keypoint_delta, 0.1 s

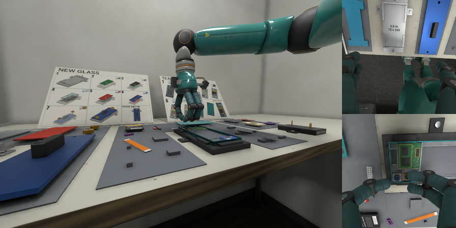R 45 51 357, 1 100 -1, 38 -1 -92, 25, tips 0 -22 130, 12 21 131, -12 20 131. L -302 -125 85, 0 100 0, 93 0 36, 126, tips 0 75 145, 12 -74 147, -12 -74 147. Base. Camera 89, 0 8 100, 100 0 0

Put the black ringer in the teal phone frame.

R528497500492501495512499496t500499500i500502500m500502500 L501500500 B500500500
